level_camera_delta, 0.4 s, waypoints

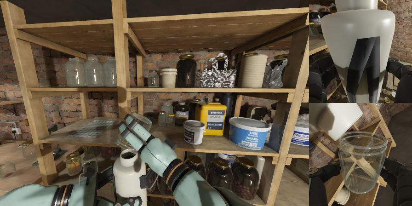R -65 157 346, -60 -23 77, -48 -67 -57, 78, tips 0 -50 176, 15 49 178, -15 52 177. L -88 363 317, 88 24 42, 43 0 -90, 100, tips 0 63 177, 15 -60 178, -15 -59 178. Camera 392, 0 18 98, 100 0 0

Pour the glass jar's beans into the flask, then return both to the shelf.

R496499496505500496485t500524496i500483498m500481498 L499498499500500500485t500476499i500519499m500520499
